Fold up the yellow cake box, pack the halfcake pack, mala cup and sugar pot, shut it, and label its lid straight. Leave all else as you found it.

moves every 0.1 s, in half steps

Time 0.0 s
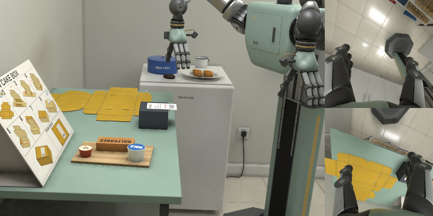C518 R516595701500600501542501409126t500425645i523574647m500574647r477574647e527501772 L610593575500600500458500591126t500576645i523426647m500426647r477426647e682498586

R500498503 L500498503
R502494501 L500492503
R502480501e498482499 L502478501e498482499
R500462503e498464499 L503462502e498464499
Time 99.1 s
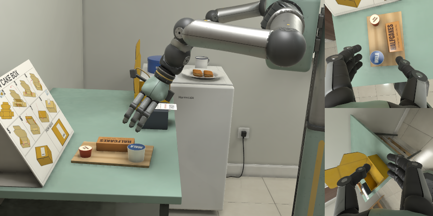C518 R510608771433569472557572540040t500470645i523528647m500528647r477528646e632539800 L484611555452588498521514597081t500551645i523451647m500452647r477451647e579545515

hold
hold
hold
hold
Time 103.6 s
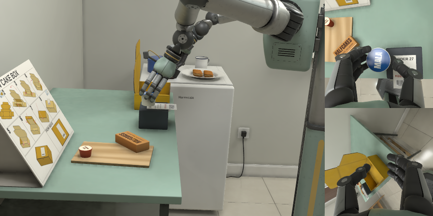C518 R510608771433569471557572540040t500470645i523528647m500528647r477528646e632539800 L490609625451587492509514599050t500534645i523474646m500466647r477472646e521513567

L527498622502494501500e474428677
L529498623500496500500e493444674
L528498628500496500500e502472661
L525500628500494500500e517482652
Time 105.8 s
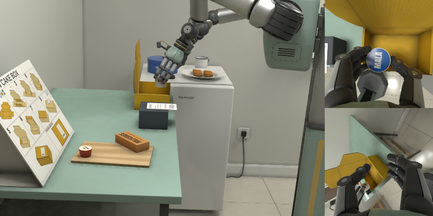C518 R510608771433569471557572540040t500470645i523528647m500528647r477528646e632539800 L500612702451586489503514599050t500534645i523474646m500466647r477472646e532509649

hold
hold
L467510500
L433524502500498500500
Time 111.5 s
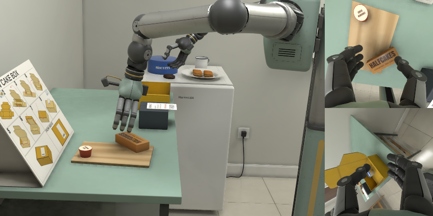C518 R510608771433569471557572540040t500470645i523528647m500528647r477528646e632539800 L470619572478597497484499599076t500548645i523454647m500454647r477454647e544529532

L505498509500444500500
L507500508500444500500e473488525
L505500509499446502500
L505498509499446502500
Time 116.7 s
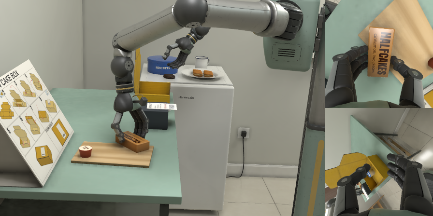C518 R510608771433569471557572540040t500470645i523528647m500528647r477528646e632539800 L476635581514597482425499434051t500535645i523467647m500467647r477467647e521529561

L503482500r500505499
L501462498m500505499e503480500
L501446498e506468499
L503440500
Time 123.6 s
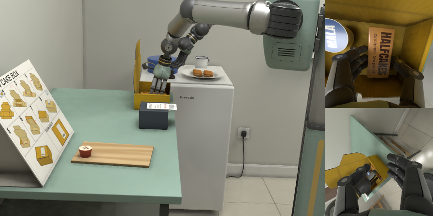C518 R510608771433569471557572540040t500470645i523528647m500528647r477528646e632539800 L495637724478597508502493600056t500538645i523465647m500465647r477465646e529535652

Lt500506500r500494500
Lt500503500
hold
hold
L504490498
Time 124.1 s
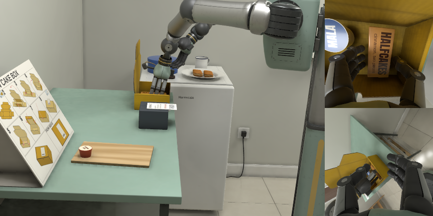C518 R510608771433569471557572540040t500470645i523528647m500528647r477528646e632539800 L495637724478597508502492600066t500543645i523459647m500459647r477459646e529535652

L514446498500496500500
L522400494500494497500
L518386476500494497500
L512400451500492497500
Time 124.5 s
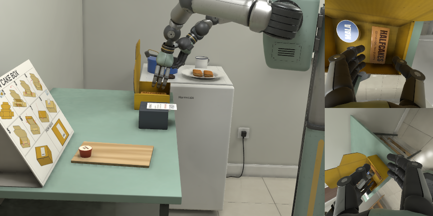C518 R511608771433569471557572540040t500470645i523528647m500528647r477528646e632539800 L498619722478597507499492600066t500543645i523459647m500459647r477459646e527523648

L508442415498492496500
L505478382498494496500
L503496371498494496500
L505496372500492497500
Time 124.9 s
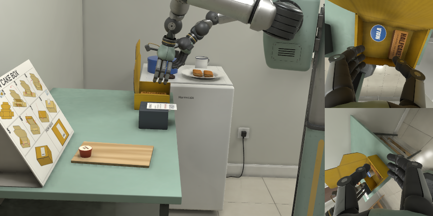C518 R510608771433569471557572540040t500470645i523528647m500528647r477528646e632539800 L499612700480598505494493600066t500543645i523459647m500459647r477459646e518516627

L506496374498492499500
L501496374497494498500
L488496375498494496500e495490392
L477498376498494496500
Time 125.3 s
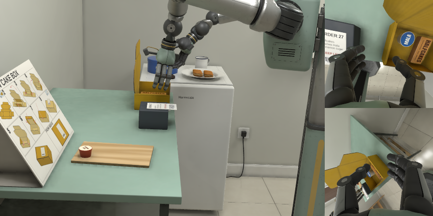C518 R511608771433569471557572540040t500470645i523528647m500528647r477528646e632539800 L498611673481598504488494599066t500543645i523459647m500459647r477459646e514513602

L471500374498494496500
L468500377498494496500
L468500377498492496500
L472498380498492499500
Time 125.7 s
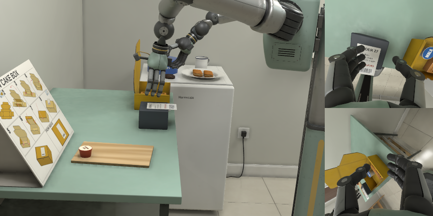C518 R510608771433569471557572540040t500470645i523528647m500528647r477528646e632539800 L491611645484599502483495598066t500543645i523459647m500459647r477459646e517514577

L470498378498494499500e532504409
L469498380500494497500e536504417
L468500377500494497500
L468500377498494499500
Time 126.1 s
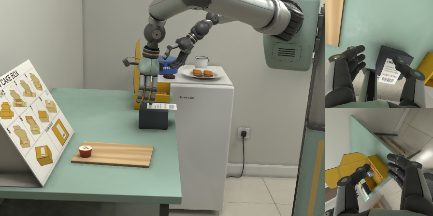C518 R511608771433569471557572540040t500470645i523528647m500528647r477528646e632539800 L483611619485599501478496598066t500543645i523459647m500459647r477459646e526516556

L469500380497492498500
L467498379497492498500
L468500382498494499500e535512454
L464502384498494499500e528508466
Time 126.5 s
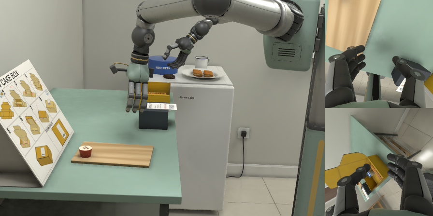C518 R510608771433569471557572540040t500470645i523528647m500528647r477528646e632539800 L476612592487599499473498596066t500543645i523459647m500459647r477459646e535520543

L446506390498492499500
L430514401498492499500
L418520409498494499500
L417522418498494499500
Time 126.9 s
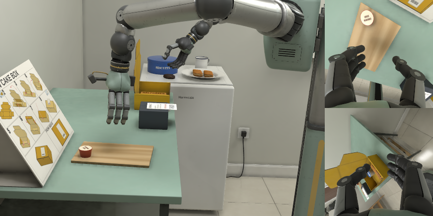C518 R510608771433569471557572540040t500470645i523528647m500528647r477528646e632539800 L461615570489599498468498595066t500543645i523459647m500459647r477459646e534522543

L423520426498494499500
L435516437498494499500
L454510455
L474504475
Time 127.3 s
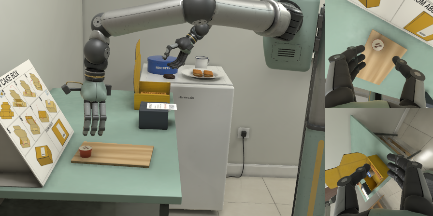C518 R510608771433569471557572540040t500470645i523528647m500528647r477528646e632539800 L446619556491600497465500594066t500543645i523459647m500459647r477459646e525526555

L489500489
L498498496499498502500
hold
hold
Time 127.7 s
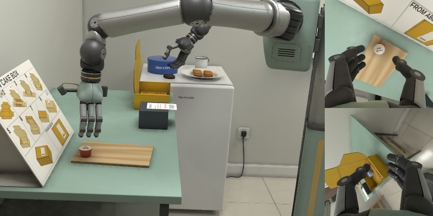C518 R510608771433569471557572540040t500470645i523528647m500528647r477528646e632539800 L444619554490599496464500593066t500543645i523459647m500459647r477459646e524527556

hold
hold
L505498504
hold
hold
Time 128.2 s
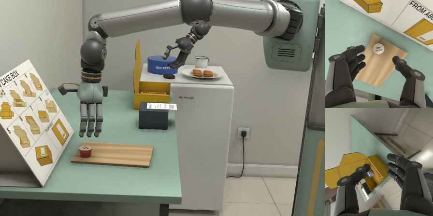C518 R510608771433569471557572540040t500470645i523528647m500528647r477528646e632539800 L445619555490599496464500593066t500543645i523459647m500459647r477459646e524527556

L503498500
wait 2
L497524500t500496500i500504500m500504500r500504500
L491550498t500497500i500501500m500501500r500501500e480544525
L493558500t500494500i500503500m500503500r500503500e482550524
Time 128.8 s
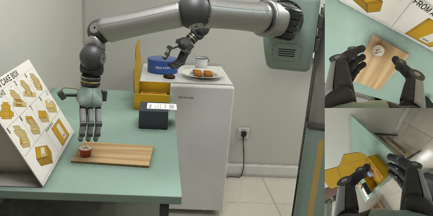C518 R511608771433569471557572540040t500470645i523528647m500528647r477528646e632539800 L443624555490599496464500593062t500541645i523461647m500461647r477461646e522531558

L497554498t500498500m500502500e487542520
L500542500t500497500i500502500r500502500e492532517
L503532500t500500499
L504516501t500501500
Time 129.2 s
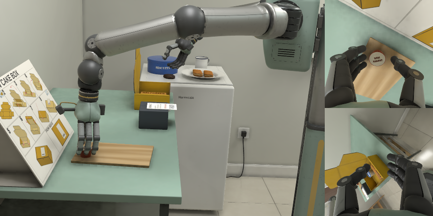C518 R510608771433569471557572540040t500470645i523528647m500528647r477528646e632539800 L442635554490599496464500593058t500538645i523463647m500462647r477463646e520538561

Lt500501500
L503498500
Lt500498500i500502500m500502500r500502500
Lt500495500i500505500m500505500r500505500
Lm500505500
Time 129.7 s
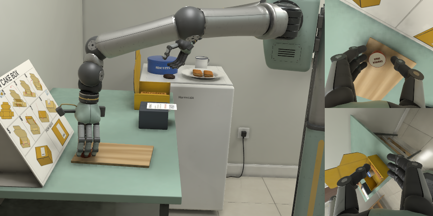C518 R510608771433569471557572540040t500470645i523528647m500528647r477528646e632539800 L442636554490599496464500593055t500537645i523464647m500464647r477464647e520538561

Lt500495500i500505500m500505500r500505500
Lt500495500i500505500m500505500r500505500
Lt500495500i500505500m500505500r500505500
Lt500495500i500505500m500505500r500505500
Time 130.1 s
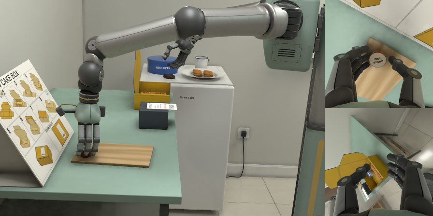C518 R510608771433569471557572540040t500470645i523528647m500528647r477528646e632539800 L443636554490599496464500593044t500532645i523470647m500470647r477470647e520538561

Lt500495500i500505500m500505500r500505500
Lt500495500i500505500m500505500r500505500
Lt500499500i500505500m500501500r500505500
Li500505500r500505500
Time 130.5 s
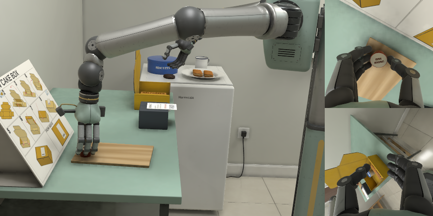C518 R510608771433569471557572540040t500470645i523528647m500528647r477528646e632539800 L442636554490599496464500593038t500529645i523476647m500473647r477476647e520538561

Li500505500r500505500
Li500505500r500505500
Li500505500r500505500
Li500505500r500505500
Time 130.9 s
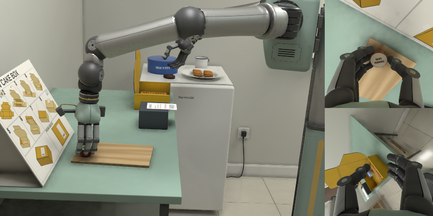C518 R510608771433569471557572540040t500470645i523528647m500528647r477528646e632539800 L443635554490599496464500593039t500529645i523482647m500473647r477481647e520538561

Li500505500r500500499
Li500505500r500499500
Li500505500
Li500505500
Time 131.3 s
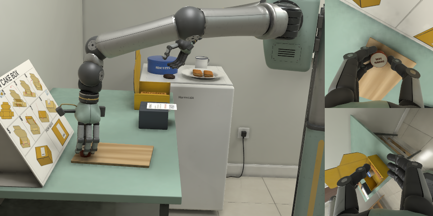C518 R510608771433569471557572540040t500470645i523528647m500528647r477528646e632539800 L443636554490599496464500593039t500530645i523487647m500473647r477480647e520538561

Li500505500
Li500505500
Li500506500
Lt500497499i500501499m500502499r500502499
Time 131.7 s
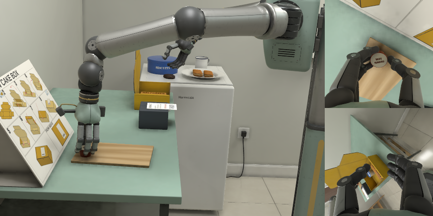C518 R510608771433569471557572540040t500470645i523528647m500528647r477528646e632539800 L443636554490599496464500593039t500530645i523492647m500473647r477480647e520538561

Lt500493499i500501499m500504499r500504499
L503496500t500491498m500505499r500505499
L503480500i500502499r500504499
L503462500t500494498
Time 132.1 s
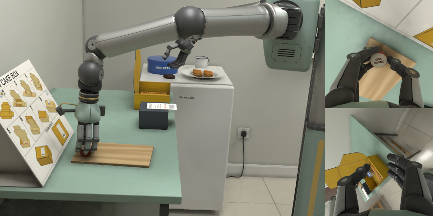C518 R510608771433569471557572540040t500470645i523528647m500528647r477528646e632539800 L442634554490599496464500593037t500528645i523493647m500473647r477481647e521537560

L506446499
L504440501
L504452501t500494499
L503470500
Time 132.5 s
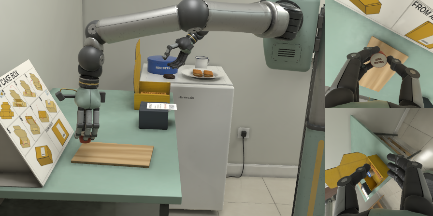C518 R510608771433569471557572540040t500470645i523528647m500528647r477528646e632539800 L443623555490599496464500593037t500528645i523493646m500473647r477481647e522531558

L501486498
hold
hold
L504498501
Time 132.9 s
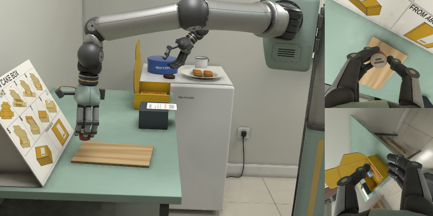C518 R510608771433569471557572540040t500470645i523528647m500528647r477528646e632539800 L442622554490599496464500593037t500528645i523493646m500473647r477481647e522531559

L511496506
L536482532498504499500
L561466562498508499500
L572462583497510500500
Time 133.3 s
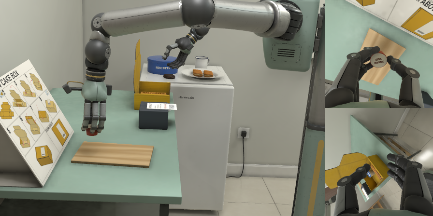C518 R510608771433569471557572540040t500470645i523528647m500528647r477528646e632539800 L449618561491599496467501594037t500528645i523493646m500473647r477481647e526527552

L576470599497512500500
L569480607498512499500t500493498m500505499r500505498
L567488612498512499500t500494498e495484509
L566494614498512499500t500493498e486474525
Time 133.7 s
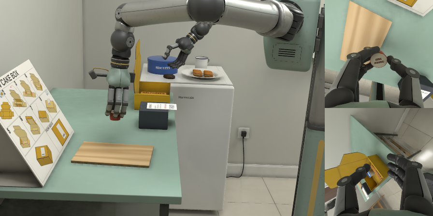C518 R510608771433569471557572540040t500470645i523528647m500528647r477528646e632539800 L464613584490599494475503597037t500528645i523493646m500473647r477481646e530524548

L565494613498512499500t500492498m500506499r500505499e480474535
L566492611500510497500t500491498i500502499e475476546
L566492611500510497500t500492498e472470556
L563494612498512499500t500494499i500501500m500505499r500504499e469470567
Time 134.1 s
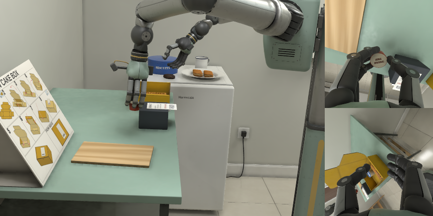C518 R510608771433569471557572540040t500470645i523528647m500528647r477528646e632539800 L479612609490599494483504599036t500527645i523493646m500473647r477481647e525517557

L557496612498512499500e466480577
L554496617498510499500e466478590
L549498616498510499500e471470604
L549500616498512499500e474478609
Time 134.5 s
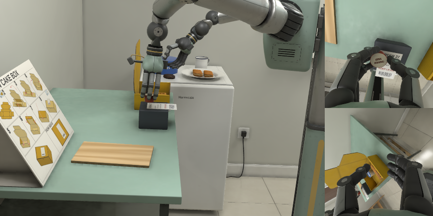C518 R510608771433569471557572540040t500470645i523528647m500528647r477528646e632539800 L490612635490599493492506599037t500528645i523493646m500473647r477481647e519511576

L551500617498512499500e479490610
L548500618500512500500
L544500620500510500500e497488622
L531502620500508500500e508484630
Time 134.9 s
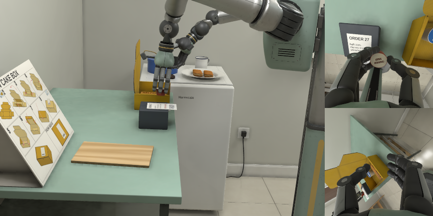C518 R510608771433569471557572540040t500470645i523528647m500528647r477528646e632539800 L501612662490599492500508600037t500528645i523493646m500473647r477481647e516509601

L522502623
L512504623
L505506625
L502506605
